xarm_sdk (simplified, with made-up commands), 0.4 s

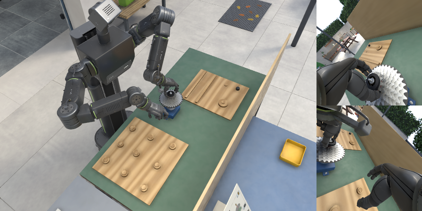R 513 -92 212, 0 0 -100, 76 65 0, 60, tips 12 3 105, 20 76 105, 5 76 105, -8 34 55, -18 33 50. L 438 98 175, 0 2 -100, -35 -94 -2, 48, tips 12 -9 105, 20 -70 105, 5 -69 105, -8 -34 55, -18 -33 50. Base. Camera 1067 -626 1259, -45 44 -78, 74 67 -4
right.set_servo_cartesian([512.8, -92.3, 212.0, -179.8, -0.2, 130.4])
right.set_gripper_position(629)
right.move_thumb(12.4, 3.5, 104.8)
right.move_index(20.2, 75.7, 105.4)
right.move_middle(5.1, 75.7, 104.9)
right.move_ring(-8.2, 34.3, 55.2)
right.move_little(-17.6, 33.0, 49.7)
left.set_servo_cartesian([438.2, 97.9, 174.9, -179.0, 0.2, -20.4])
left.set_gripper_position(508)
left.move_thumb(12.3, -8.6, 104.6)
left.move_index(20.0, -69.9, 105.4)
left.move_middle(4.8, -69.0, 105.4)
left.move_ring(-7.9, -33.6, 55.0)
left.move_little(-18.0, -33.1, 49.9)
base.move(0.0, 0.0, 0.0)

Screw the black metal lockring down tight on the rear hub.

right.set_servo_cartesian([513.1, -91.9, 211.8, -179.8, -0.2, 130.5])
right.set_gripper_position(625)
right.move_thumb(12.8, 4.0, 104.8)
right.move_index(20.1, 75.8, 105.4)
right.move_middle(5.1, 75.9, 104.9)
right.move_ring(-8.2, 34.4, 54.7)
right.move_little(-18.2, 33.4, 49.3)
left.set_servo_cartesian([438.7, 95.6, 176.2, -178.4, 0.1, -5.0])
left.set_gripper_position(510)
left.move_thumb(12.3, -8.0, 104.6)
left.move_middle(5.6, -69.6, 105.4)
left.move_ring(-7.9, -33.6, 55.1)
left.move_little(-17.4, -33.4, 49.1)
